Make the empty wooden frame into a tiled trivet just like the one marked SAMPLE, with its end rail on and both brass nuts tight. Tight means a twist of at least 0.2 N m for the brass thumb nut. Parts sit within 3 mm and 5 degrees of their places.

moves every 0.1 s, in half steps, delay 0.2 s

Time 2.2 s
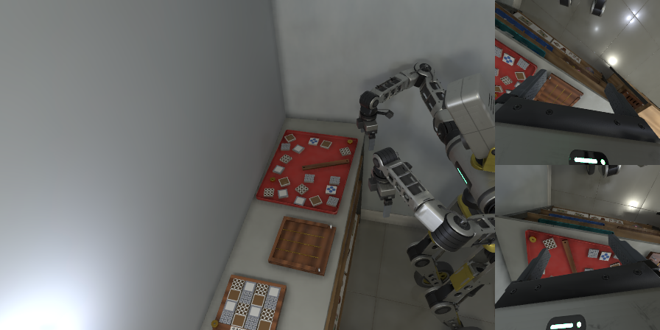C545 R578820585500600500509500400110e639770623 L569796481500600500509500400110e600753417

hold
B500500504
B500500512
B500500518
B500500514
B505500506
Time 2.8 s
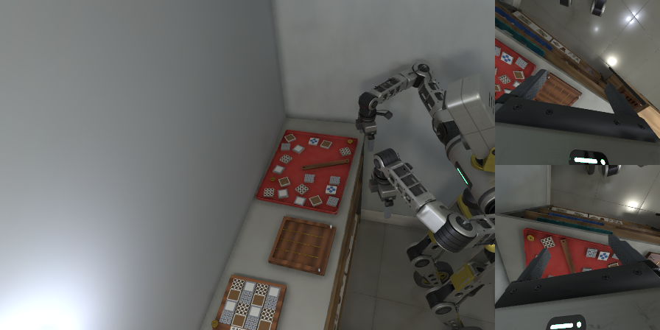C545 R576820583500600500511500401110e637770623 L569796479500600500511500401110e601753416

B516500503
B531500506
B545500509
B555501511
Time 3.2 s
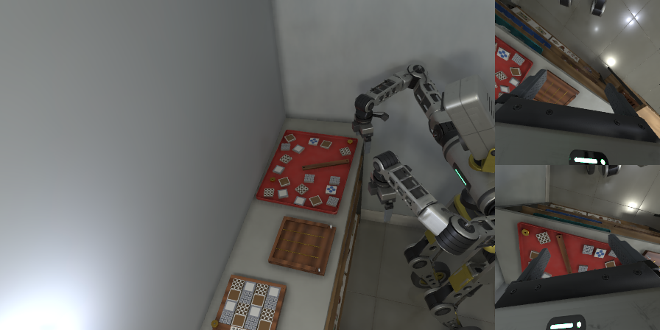C545 R571819581500600500513500401110e631770622 L566796476499600500513500401110e601753414

B560501513
B561501514
B558500513
B551500511
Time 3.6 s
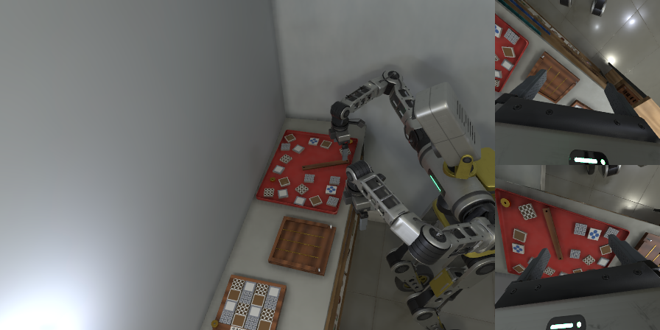C545 R544820574500600500517500401110e606770617 L543796469500600500517500401110e582753408

B541500509
B528501506
B513501503
hold
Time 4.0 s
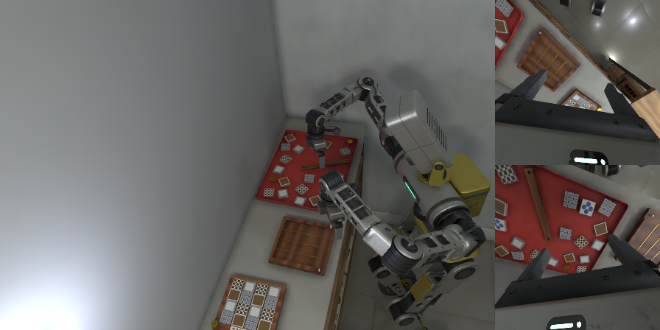C545 R523820568500600500519500402110e580770612 L525796463500600500520500402110e563753402

hold
hold
hold
hold
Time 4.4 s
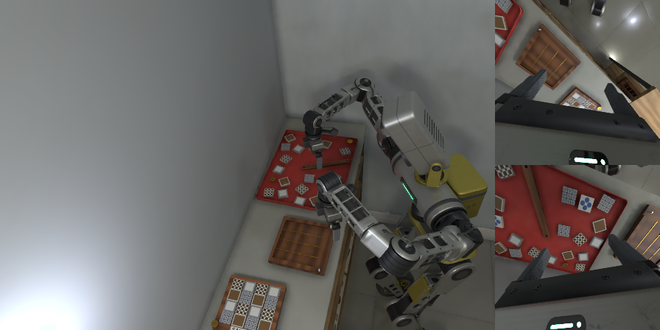C545 R520819566500600500520500402110e576770611 L523796462500600500520500402110e560753401

hold
L506500472
L512500440
L518500412
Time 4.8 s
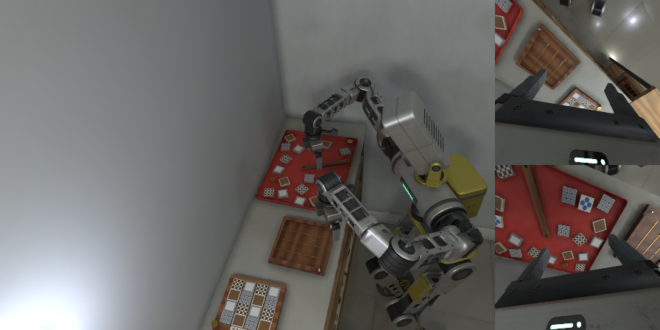C545 R520820566500600500520500402110e576770611 L522796461500600500520500402110e560753401

L521500399
L522500393e557516424
L522500393e563516431
L522500393
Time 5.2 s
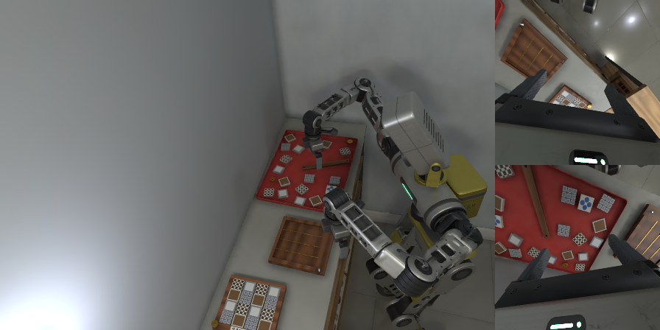C545 R520820566500600500520500402110e576770611 L526796442500600500520500402110e568756388

L521500399
L518498420
L511500446
L504500472
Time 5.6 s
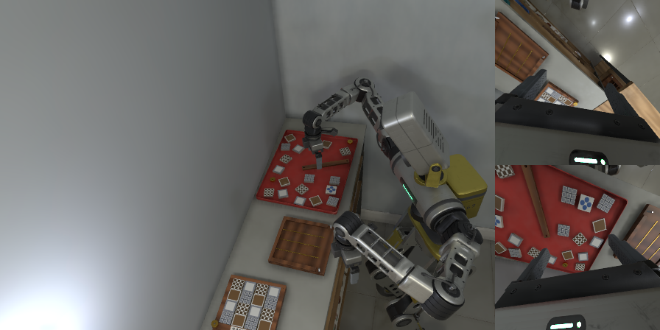C545 R520820566500600500520500402110e576770611 L531796420500600500520501402110e581760374

hold
hold
hold
hold
R494502501500500502500
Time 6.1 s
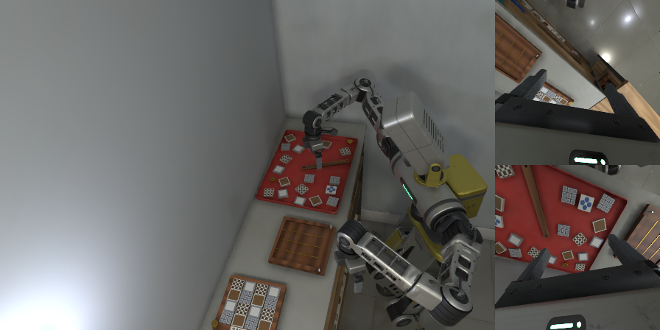C545 R520820566500600500520500402110e576770611 L532796415500600500520500402110e585763371

R485504505501498506500
R473504508501496512500e502502502
R463506510502494518500e505502503
R454506514503492522500e502502502
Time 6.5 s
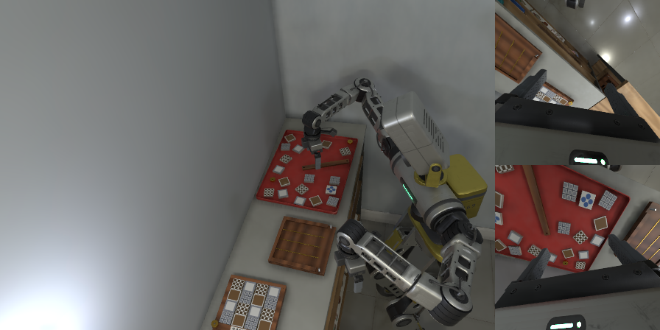C545 R517820567497600501521501402110e576770611 L532796415500600500520500402110e585763371

R443506521504490528500e507502503
R434504525507488531500e505506503
R426500528510484537500e505508503
R421498531515480540500e505506503
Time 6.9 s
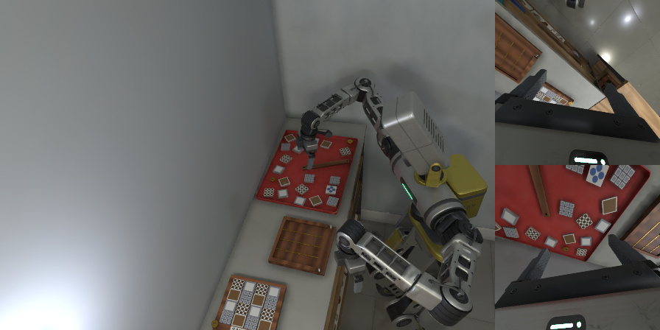C545 R507821571479598502526508404110e577770611 L532796415500600500520500402110e585762371

R415490535520476543500e505506503
R412484538524472546500e505508503
R412476536529466547500e507510505
R415468533533460548500e509508504
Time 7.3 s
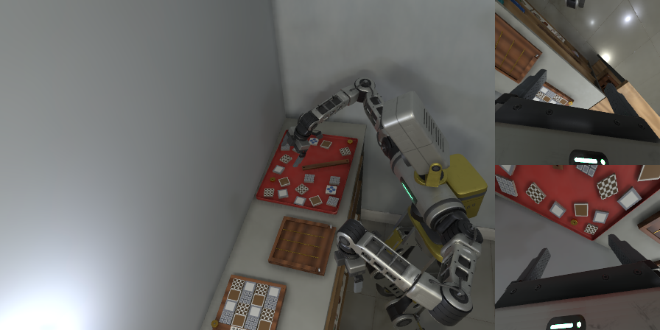C545 R490820578452587508536528411110e577771612 L532796415500600500520500402110e585762371

R422464527539456549500
R430462519547452549500
R438460507553448546500
R452464494559444545500
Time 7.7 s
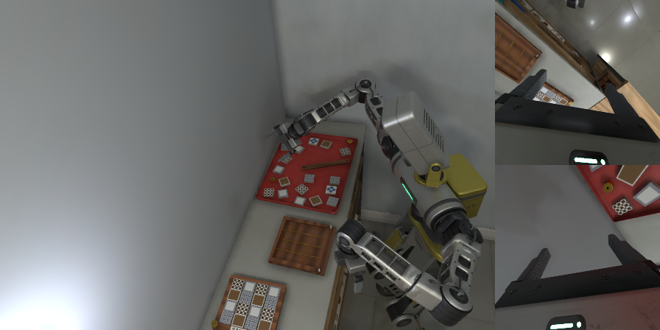C545 R472814584423563508544562435110e579773613 L532796415500600500520500402110e585762371

R465474481564438541500e505512503
R483486467570434538500e507516505
R497498456571432536500
R510500451569432534500
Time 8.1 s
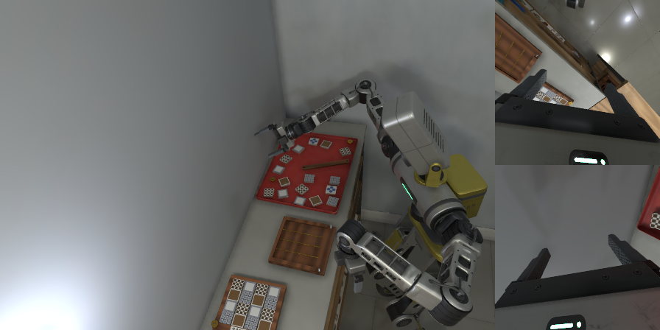C545 R463807582407535492536593489110e580774613 L532796415500600500520500402110e585762371

R518484451565434535500
R526468458561436536500 L502500500
R534472466561438534500e513508503
R542492479563440527500e511514504
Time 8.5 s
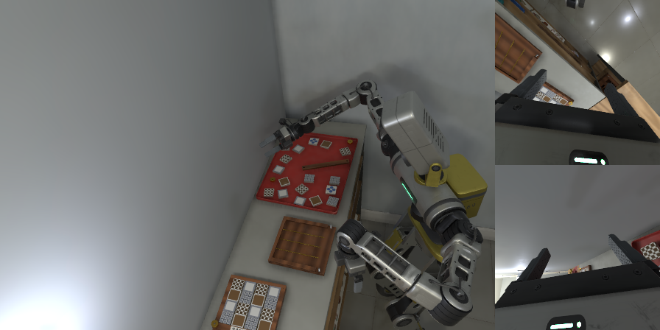C545 R465806573410524464507591541110e582776614 L532796415500600500520500402110e585762371

R548516494565444519500e511512504
R552534511566448510500e507510503
R553548529566452504500e507512503
R555558547565456498500e509510502
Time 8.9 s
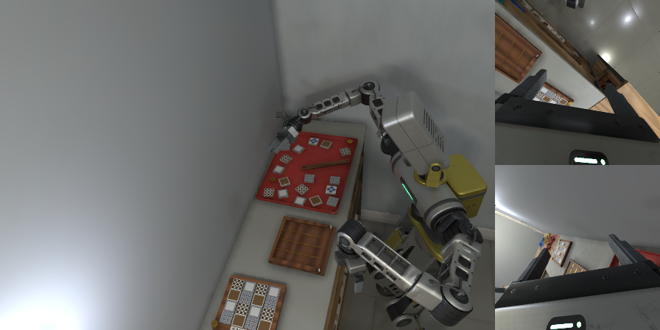C545 R475805569429533438461556574110e584778615 L532796415500600500520500402110e585762371

R557562563564462492500e509508502
R557562576560468485500e509508502
R556556586557474481500e502508502
R555552592553478478500e502510502
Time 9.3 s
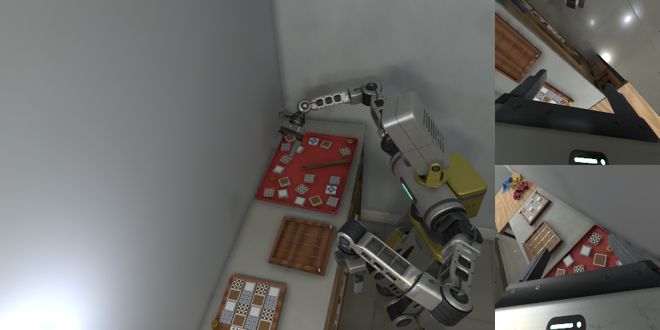C545 R487817580449564442438521576110e586780615 L532796415500600500520500402110e585763371

R557544594550482475500e502510502
R557532592545488474500e502508502
R554524591540492475500e502508502
R553518583535494474500e498506500
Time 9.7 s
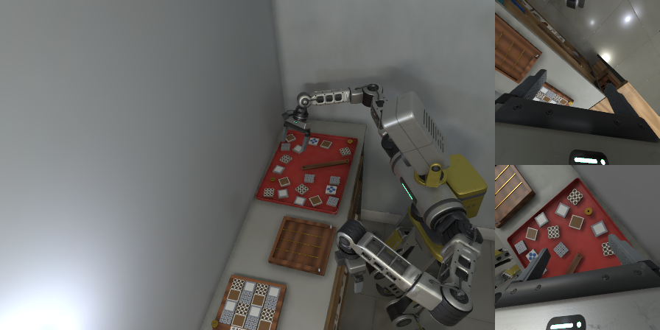C545 R498827599469588465429503570110e587782615 L532796415500600500520500402110e585762371

R551510573531496475500e500508502
R545506564526498478500e500506500
R539502555520500481500e498502500
R534500544517500482500e500504500
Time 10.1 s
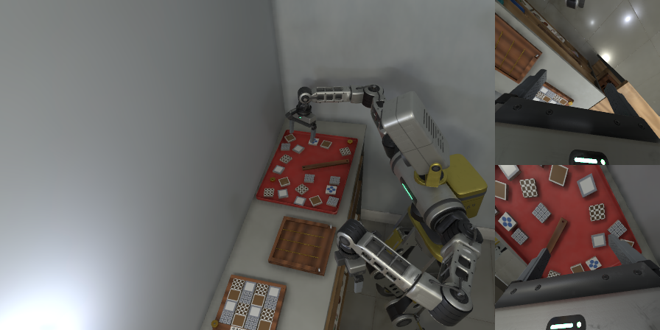C545 R510830616487598487426499567110e588783616 L532796415500600500520500402110e585762371

R528496533514502487500e498502500
R519498522510502490500e500504500
R511500514
R503500505
